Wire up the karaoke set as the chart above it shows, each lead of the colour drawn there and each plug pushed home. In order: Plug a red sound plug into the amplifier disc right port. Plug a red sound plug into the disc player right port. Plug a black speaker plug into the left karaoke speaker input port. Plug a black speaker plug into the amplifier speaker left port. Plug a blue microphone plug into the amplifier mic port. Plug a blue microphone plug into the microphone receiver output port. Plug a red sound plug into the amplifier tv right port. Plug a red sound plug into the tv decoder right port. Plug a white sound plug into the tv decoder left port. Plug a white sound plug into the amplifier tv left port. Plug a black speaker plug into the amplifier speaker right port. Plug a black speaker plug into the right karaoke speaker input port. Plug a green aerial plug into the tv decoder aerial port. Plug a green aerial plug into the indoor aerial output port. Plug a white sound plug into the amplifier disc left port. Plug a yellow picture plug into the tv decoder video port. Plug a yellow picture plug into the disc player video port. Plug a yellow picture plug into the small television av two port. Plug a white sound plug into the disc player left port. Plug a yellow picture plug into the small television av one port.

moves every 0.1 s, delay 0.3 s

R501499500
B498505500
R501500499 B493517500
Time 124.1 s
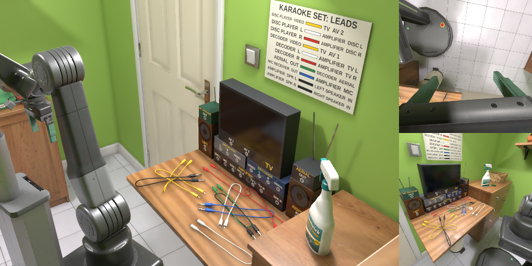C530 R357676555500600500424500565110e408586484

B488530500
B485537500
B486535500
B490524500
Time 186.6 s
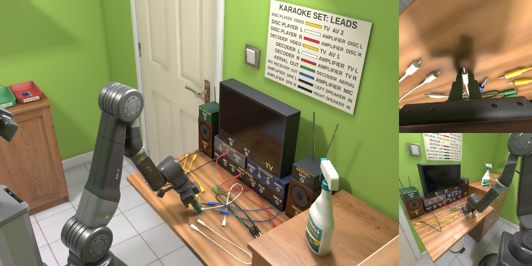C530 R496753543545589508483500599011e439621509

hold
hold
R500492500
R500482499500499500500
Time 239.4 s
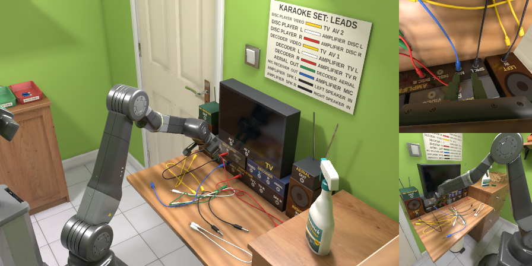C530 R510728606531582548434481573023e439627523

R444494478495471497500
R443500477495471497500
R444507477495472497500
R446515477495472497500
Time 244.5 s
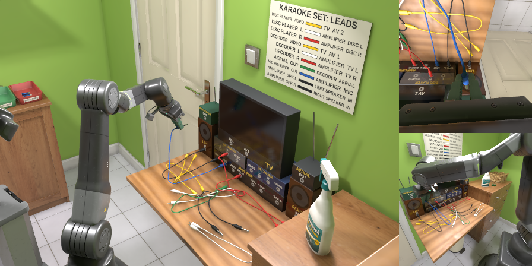C530 R477702620534589530434500575012e420621519

R519506516
R514502509
R507500504
hold
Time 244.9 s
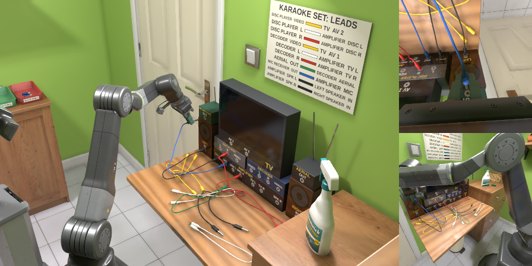C530 R488706636538589526443500582012e426634538

hold
hold
hold
R501498499
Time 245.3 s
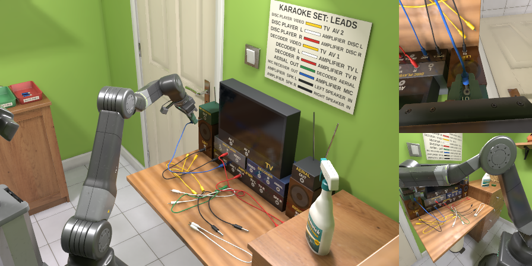C530 R490707638538588527443500582012e428636541

hold
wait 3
R503499500
R506499502
R506499503
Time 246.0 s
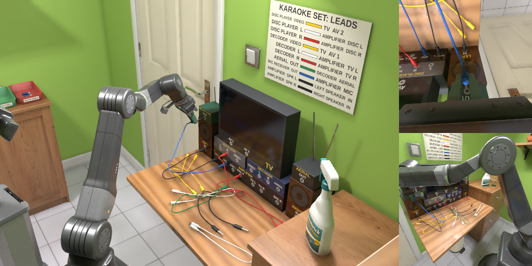C530 R491706638538588527443500582012e429636541

R505499502
R505498502
R505498502
R504499501
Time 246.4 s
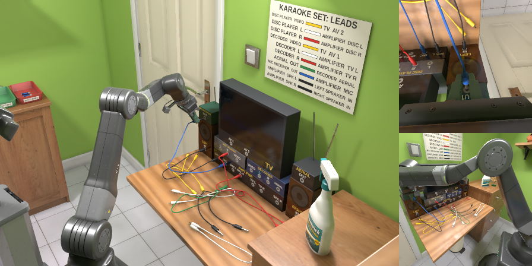C530 R493706639538588527443500582012e430638542

hold
hold
hold
hold
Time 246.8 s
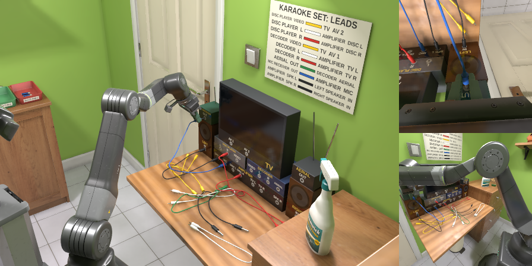C530 R495706640538588527443500582012e431639543

R503499501
R506499503
R508499504
R509499504
R510499505
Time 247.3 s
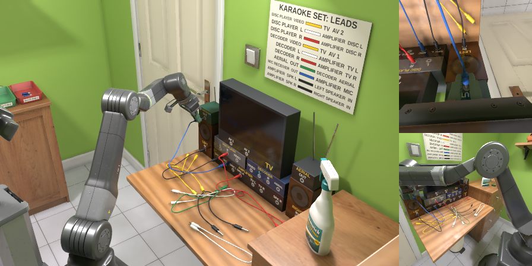C530 R495706641538588527443500582012e432641544

R510499505
R512499507
R512499507
R508499504
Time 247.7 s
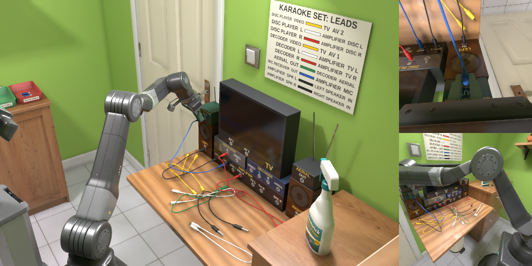C530 R498706643538589526443500582012e433644547

hold
R504499501
R501499499
hold
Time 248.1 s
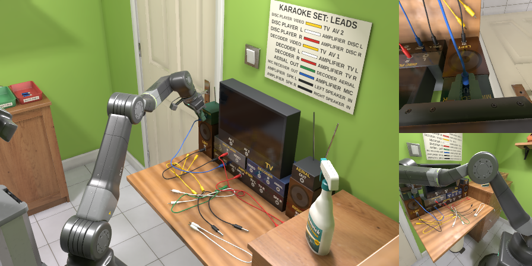C530 R500706644537589526443500582012e434646549

R501498499
hold
hold
hold
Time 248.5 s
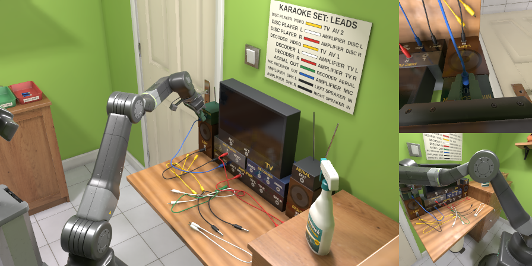C530 R500706644538589527443500582012e434644548

R500499499500500500500
hold
hold
hold
R500499498500500500510
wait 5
R500499499
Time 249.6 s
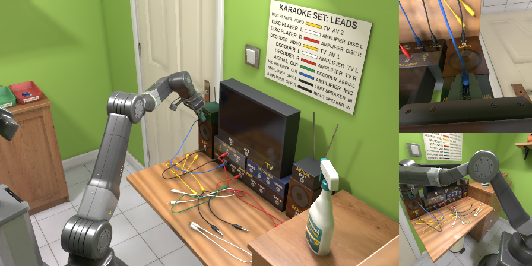C530 R500706644538589526443500582018e434644548

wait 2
R497492496501500499500
R493484492
R490479481500499501500
R491480468499498502497
R498489454498496503500
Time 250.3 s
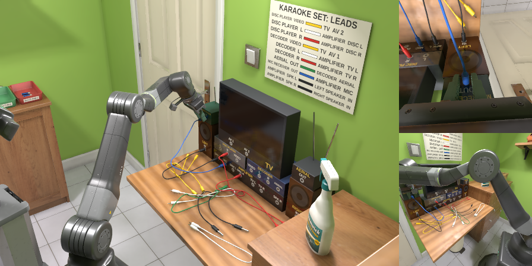C530 R499704643539588527443500582022e433642545

R505500444497495504500
R508507441497495504500
R509511441497495504500
R510517443496494504500
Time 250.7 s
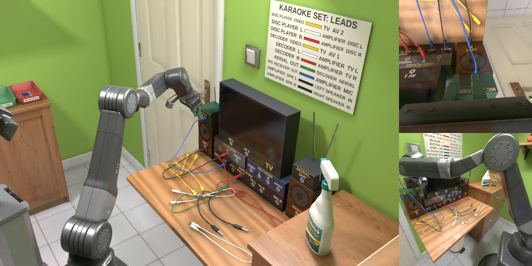C530 R496698630536590527440500580022e431633535

R511523445496494504500
R512529449496495503500
R513533452497496503497
R513538455497496503500
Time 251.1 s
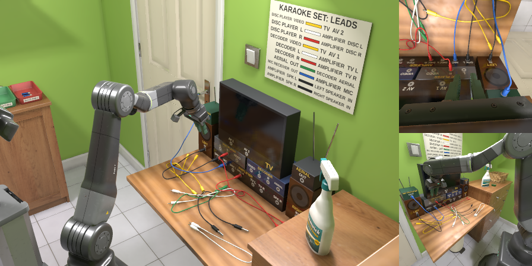C530 R501705602527593525432500573019e432622516

R513539456497496503496
R512538460497496502500
R511534464497496502500
R508525473497497502500
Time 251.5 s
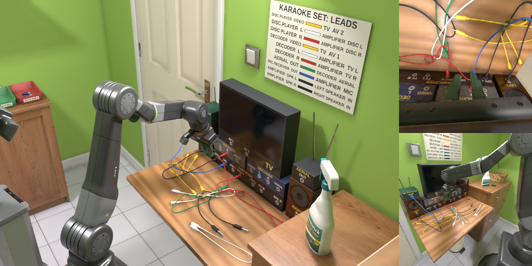C530 R507721581521595523427499568019e437621511

R505516482
R501507491
hold
hold
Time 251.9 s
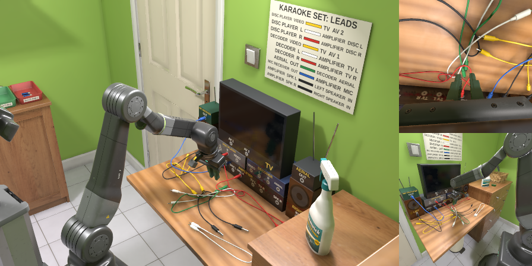C530 R512734568516597520424499565015e442623511

hold
R500499500
R500500500500499500500
R500505500499498501500
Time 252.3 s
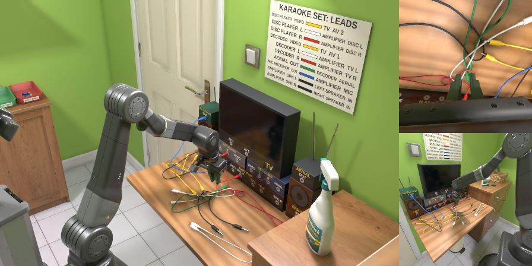C530 R512736566517597520424500565015e442623511

R501512501498497502497
R502521502496496503500
R502526502496495503500
R501524502497496502500
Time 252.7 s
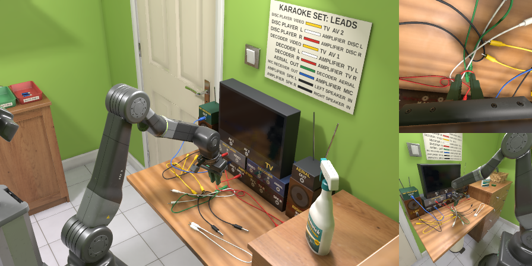C530 R512738566515597519422500563015e443624512

R501519501498497501500
R500514500
R500509499
R499504499
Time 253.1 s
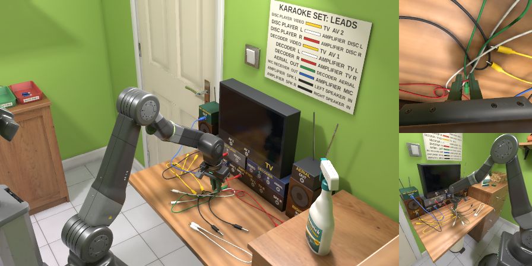C530 R513749568510599514418500557012e450630520

hold
hold
R499500499500500500488
hold
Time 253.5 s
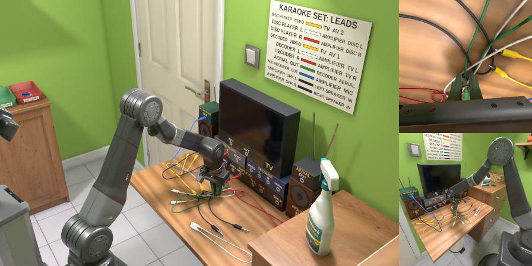C530 R513752568510598514418500557012e451631521

hold
hold
hold
hold
hold
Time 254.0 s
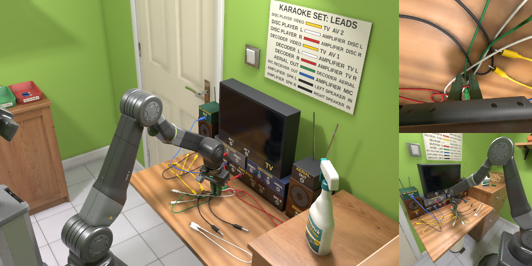C530 R513752567510598514418500557004e451631521

hold
hold
hold
hold
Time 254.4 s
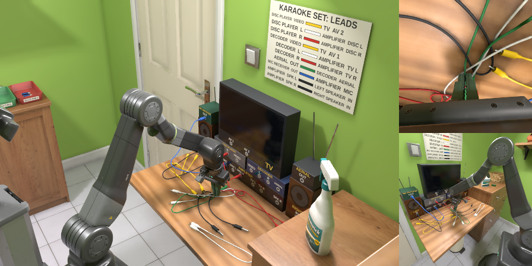C530 R513752567510598514418500557003e451631521

R498498496500496500500
R496497491499491501500
R495495487498487501500
R495495485498485501500
R497494483498484501500
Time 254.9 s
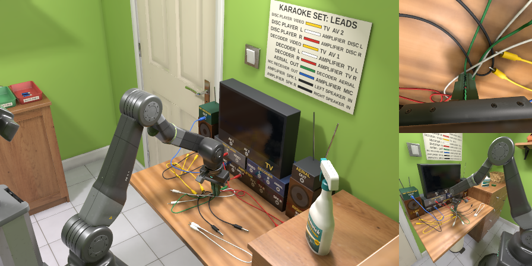C530 R513752566509599514416500554003e451631520

R499493481497483501500
R501492478496483501500
R502492477496484501500
R503493480496486501500
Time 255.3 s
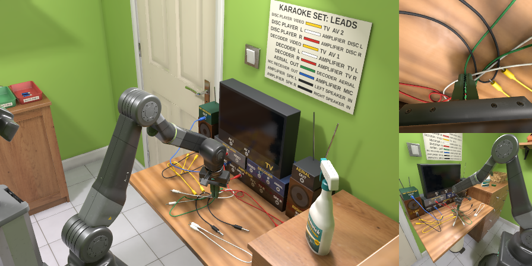C530 R512750559504599513405500532003e451629516

R502494484497488500500
R501497491498493500500
hold
R499500500500500500500
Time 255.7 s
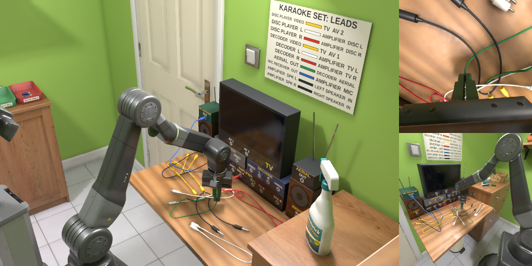C530 R513747551500600508400500509003e451627512

R499499500
hold
hold
hold
